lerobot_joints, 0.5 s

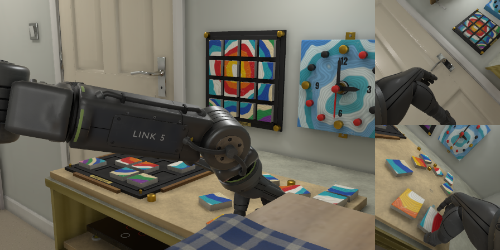R joints 98 88 -112 79 109 -42 -26, 479 -568 38, 0 0 -100, 99 13 0, 37, tips 12 5 105, 12 73 105, 5 37 62, -8 34 56, -18 33 50. L joints -21 53 22 128 21 -32 37, 500 378 130, 71 0 -71, -71 0 -71, 81, tips 13 10 103, 18 -89 104, 3 -90 105, -11 -90 102, -24 -88 86. Torso joints 629. Base. Camera 68 -1014 344, 52 83 -21, 84 -54 -1
{"right_j1.pos": 98.1, "right_j2.pos": 87.9, "right_j3.pos": -112.1, "right_j4.pos": 78.6, "right_j5.pos": 108.6, "right_j6.pos": -41.7, "right_j7.pos": -25.7, "right_grip.pos": 46, "right_thumb_x.pos": 12.4, "right_thumb_y.pos": 4.8, "right_thumb_z.pos": 104.5, "right_index_x.pos": 12.1, "right_index_y.pos": 72.5, "right_index_z.pos": 105.2, "right_middle_x.pos": 5.4, "right_middle_y.pos": 36.6, "right_middle_z.pos": 62.2, "right_ring_x.pos": -8.4, "right_ring_y.pos": 33.7, "right_ring_z.pos": 55.8, "right_little_x.pos": -17.7, "right_little_y.pos": 33.3, "right_little_z.pos": 49.9, "left_j1.pos": -21.2, "left_j2.pos": 52.7, "left_j3.pos": 21.8, "left_j4.pos": 128.3, "left_j5.pos": 21.1, "left_j6.pos": -32.0, "left_j7.pos": 36.8, "left_grip.pos": 100, "left_thumb_x.pos": 12.7, "left_thumb_y.pos": 10.3, "left_thumb_z.pos": 103.3, "left_index_x.pos": 17.7, "left_index_y.pos": -89.0, "left_index_z.pos": 104.2, "left_middle_x.pos": 3.3, "left_middle_y.pos": -89.5, "left_middle_z.pos": 105.2, "left_ring_x.pos": -10.5, "left_ring_y.pos": -90.1, "left_ring_z.pos": 102.1, "left_little_x.pos": -23.6, "left_little_y.pos": -87.9, "left_little_z.pos": 85.7, "t1.pos": 628.8, "forward.pos": 0.0, "left.pos": 0.0, "turn_left.pos": 0.0}

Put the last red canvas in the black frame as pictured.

{"right_j1.pos": 97.4, "right_j2.pos": 87.7, "right_j3.pos": -112.4, "right_j4.pos": 78.3, "right_j5.pos": 109.3, "right_j6.pos": -40.8, "right_j7.pos": -26.2, "right_grip.pos": 20, "right_thumb_x.pos": 13.3, "right_thumb_y.pos": 16.8, "right_thumb_z.pos": 103.5, "right_index_x.pos": 13.9, "right_index_y.pos": 59.3, "right_index_z.pos": 104.3, "right_middle_x.pos": 5.4, "right_middle_y.pos": 36.6, "right_middle_z.pos": 60.2, "right_ring_x.pos": -8.4, "right_ring_y.pos": 33.7, "right_ring_z.pos": 52.8, "right_little_x.pos": -17.7, "right_little_y.pos": 33.3, "right_little_z.pos": 47.9, "left_j1.pos": -21.2, "left_j2.pos": 52.7, "left_j3.pos": 21.8, "left_j4.pos": 128.3, "left_j5.pos": 21.1, "left_j6.pos": -32.0, "left_j7.pos": 36.8, "left_grip.pos": 100, "left_thumb_x.pos": 12.7, "left_thumb_y.pos": 10.3, "left_thumb_z.pos": 103.3, "left_index_x.pos": 17.7, "left_index_y.pos": -89.0, "left_index_z.pos": 104.2, "left_middle_x.pos": 3.3, "left_middle_y.pos": -89.5, "left_middle_z.pos": 105.2, "left_ring_x.pos": -10.5, "left_ring_y.pos": -90.1, "left_ring_z.pos": 102.1, "left_little_x.pos": -23.6, "left_little_y.pos": -87.9, "left_little_z.pos": 85.7, "t1.pos": 628.8, "forward.pos": 0.0, "left.pos": 0.0, "turn_left.pos": 0.0}
